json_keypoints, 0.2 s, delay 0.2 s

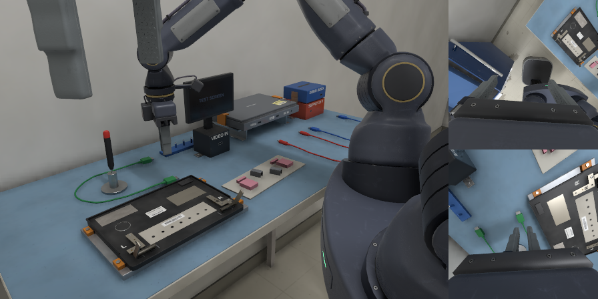R 540 -227 102, -1 0 -100, -53 85 1, 16. L 366 255 391, 0 0 -100, 0 -100 0, 110. Base. Camera 230 501 435, 20 -89 -40, -98 -21 -2
{"right": {"points": [541.0, -227.0, 221.6, 549.2, -242.1, 101.5, 530.4, -211.6, 101.7]}, "left": {"points": [366.2, 255.0, 511.4, 366.1, 189.9, 391.4, 366.1, 319.9, 391.4]}, "base": [0.0, 0.0, 0.000]}

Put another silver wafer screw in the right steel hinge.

{"right": {"points": [612.6, -265.6, 221.4, 629.3, -269.6, 101.3, 594.7, -260.6, 101.5]}, "left": {"points": [366.1, 255.3, 511.3, 365.9, 190.3, 391.3, 365.9, 320.3, 391.3]}, "base": [-0.1, 0.0, 0.000]}
